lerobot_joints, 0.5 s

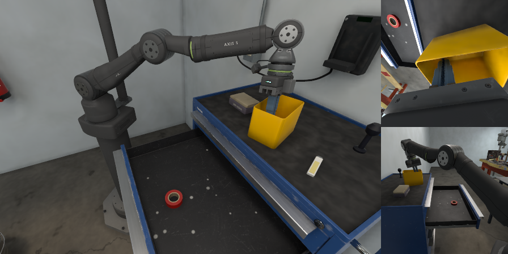R joints -88 67 11 -13 99 25, 96 779 289, 22 3 -97, -85 49 -18, 4. Camera 638 704 594, -77 -27 -58, -33 95 -1
{"j1.pos": -88.1, "j2.pos": 67.1, "j3.pos": 11.0, "j4.pos": -13.1, "j5.pos": 99.5, "j6.pos": 24.5, "grip.pos": 4}

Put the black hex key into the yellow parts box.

{"j1.pos": -88.3, "j2.pos": 70.9, "j3.pos": 9.9, "j4.pos": -14.2, "j5.pos": 98.5, "j6.pos": 24.4, "grip.pos": 0}
